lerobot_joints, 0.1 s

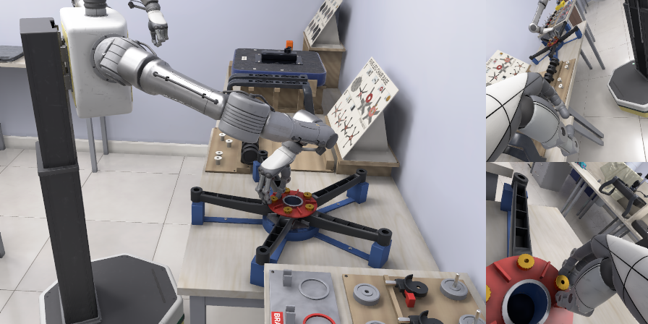R joints 52 68 -71 82 -86 104 15, 467 -424 872, -1 -1 -100, -99 -15 1, 22, tips 16 34 133, 27 73 136, 7 71 135, -11 47 60. L joints 79 119 -90 103 145 -77 -90, 365 579 1093, 0 0 -100, -17 99 0, 4, tips 17 -36 122, 19 -66 124, 7 -47 80, -11 -43 71. Torso joints 763. Base. Camera -117 -1516 1620, 36 81 -46, 92 -38 4
{"right_j1.pos": 52.4, "right_j2.pos": 68.1, "right_j3.pos": -71.2, "right_j4.pos": 81.6, "right_j5.pos": -85.9, "right_j6.pos": 103.9, "right_j7.pos": 15.0, "right_grip.pos": 21, "right_thumb_x.pos": 15.9, "right_thumb_y.pos": 33.7, "right_thumb_z.pos": 133.3, "right_index_x.pos": 27.2, "right_index_y.pos": 73.2, "right_index_z.pos": 135.6, "right_middle_x.pos": 7.4, "right_middle_y.pos": 70.6, "right_middle_z.pos": 135.1, "right_ring_x.pos": -10.7, "right_ring_y.pos": 47.0, "right_ring_z.pos": 60.2, "left_j1.pos": 79.5, "left_j2.pos": 119.2, "left_j3.pos": -90.2, "left_j4.pos": 103.3, "left_j5.pos": 145.0, "left_j6.pos": -76.7, "left_j7.pos": -90.3, "left_grip.pos": 4, "left_thumb_x.pos": 17.3, "left_thumb_y.pos": -36.1, "left_thumb_z.pos": 122.3, "left_index_x.pos": 18.6, "left_index_y.pos": -65.7, "left_index_z.pos": 123.7, "left_middle_x.pos": 7.2, "left_middle_y.pos": -46.9, "left_middle_z.pos": 80.0, "left_ring_x.pos": -10.8, "left_ring_y.pos": -43.1, "left_ring_z.pos": 71.3, "t1.pos": 762.6, "forward.pos": 0.0, "left.pos": 0.0, "turn_left.pos": 0.0}

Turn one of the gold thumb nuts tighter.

{"right_j1.pos": 52.2, "right_j2.pos": 68.0, "right_j3.pos": -71.2, "right_j4.pos": 81.6, "right_j5.pos": -85.8, "right_j6.pos": 103.6, "right_j7.pos": 15.1, "right_grip.pos": 27, "right_thumb_x.pos": 14.9, "right_thumb_y.pos": 28.7, "right_thumb_z.pos": 133.3, "right_index_x.pos": 26.6, "right_index_y.pos": 75.4, "right_index_z.pos": 134.9, "right_middle_x.pos": 7.3, "right_middle_y.pos": 70.6, "right_middle_z.pos": 135.1, "right_ring_x.pos": -10.7, "right_ring_y.pos": 47.0, "right_ring_z.pos": 60.2, "left_j1.pos": 79.5, "left_j2.pos": 119.1, "left_j3.pos": -90.2, "left_j4.pos": 103.2, "left_j5.pos": 145.0, "left_j6.pos": -76.7, "left_j7.pos": -90.3, "left_grip.pos": 4, "left_thumb_x.pos": 17.1, "left_thumb_y.pos": -36.0, "left_thumb_z.pos": 122.3, "left_index_x.pos": 18.3, "left_index_y.pos": -65.3, "left_index_z.pos": 123.6, "left_middle_x.pos": 7.1, "left_middle_y.pos": -47.0, "left_middle_z.pos": 80.3, "left_ring_x.pos": -10.8, "left_ring_y.pos": -43.3, "left_ring_z.pos": 71.0, "t1.pos": 762.4, "forward.pos": 0.1, "left.pos": 0.0, "turn_left.pos": 0.0}
